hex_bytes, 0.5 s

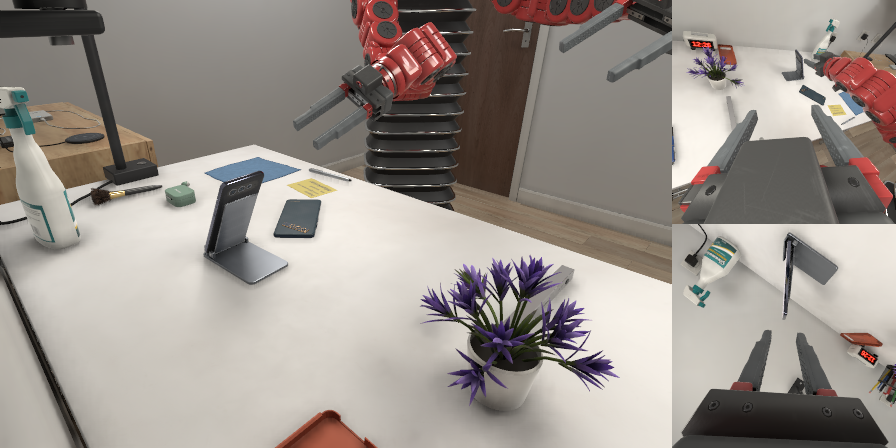R -41 159 639, -76 40 -52, 65 49 -58, 36. L 363 58 638, -85 49 -19, -39 -36 85, 80. Camera 359, -1 45 90, 100 2 0

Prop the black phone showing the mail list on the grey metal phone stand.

7F77FF80180580C7F28BD7FF7FF7FE801800800000
